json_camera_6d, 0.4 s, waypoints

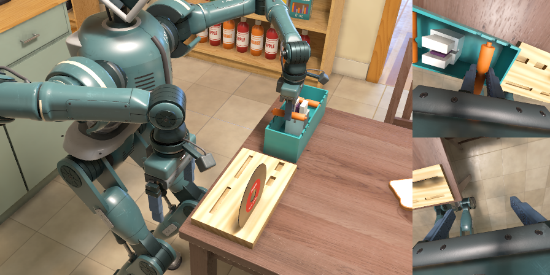R -63 112 872, 1 78 62, -46 56 -69, 110. L 255 -73 1367, 1 79 62, -38 58 -72, 21. Base. Camera 929, -1 -78 -62
{"right": {"position": [-0.063, 0.112, 0.872], "rotation": [0.890, 0.278, -0.362, -0.456, 0.558, -0.693], "gripper": 0.110}, "left": {"position": [0.255, -0.073, 1.367], "rotation": [0.926, 0.226, -0.303, -0.377, 0.576, -0.725], "gripper": 0.021}, "base": [0.000, 0.000, 0.000]}

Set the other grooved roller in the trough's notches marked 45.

{"right": {"position": [-0.063, 0.112, 0.872], "rotation": [0.890, 0.278, -0.362, -0.456, 0.558, -0.694], "gripper": 0.110}, "left": {"position": [0.271, -0.079, 1.387], "rotation": [0.876, 0.291, -0.383, -0.481, 0.551, -0.682], "gripper": 0.016}, "base": [0.000, 0.000, 0.000]}
